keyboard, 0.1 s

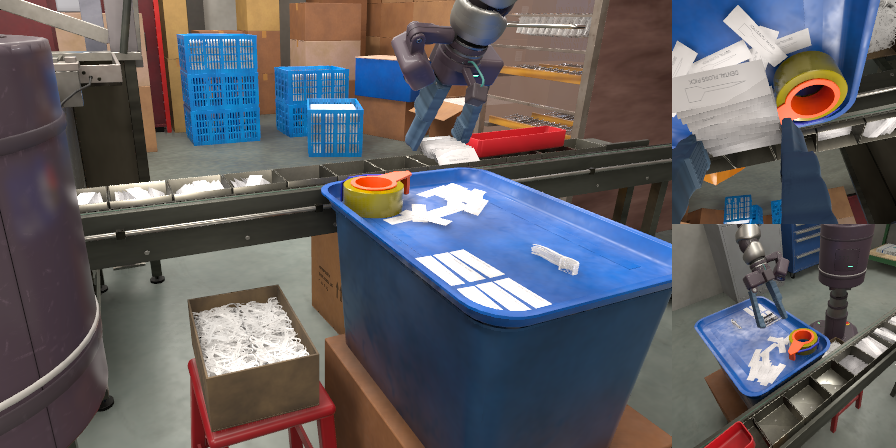R 143 200 911, -25 84 48, -92 -5 -38, 81. Camera 1056, 0 37 93, 100 -1 0

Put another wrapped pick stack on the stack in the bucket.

> a18 r3 w14 i2 j1 x1
